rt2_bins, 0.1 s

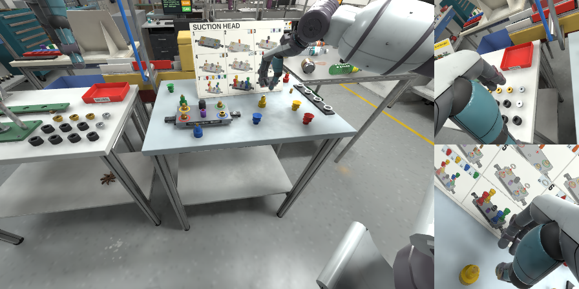R 619 -624 84, 0 1 -100, 96 -28 0, 23, tips 21 36 153, 34 80 155, 9 80 154. L 768 -45 265, 0 0 -100, -100 0 0, 119, tips 22 14 152, 30 -130 154, 6 -130 154. Base. Camera 241 -51 373, 55 -44 -71, -62 -78 0

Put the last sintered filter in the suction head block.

0 125 109 127 127 128 116 204 128 128 128 128 128 128 128 128 128 128 128 128 128 128 128 0 128 128 128 128 128 128 128 128 128 128 128 128
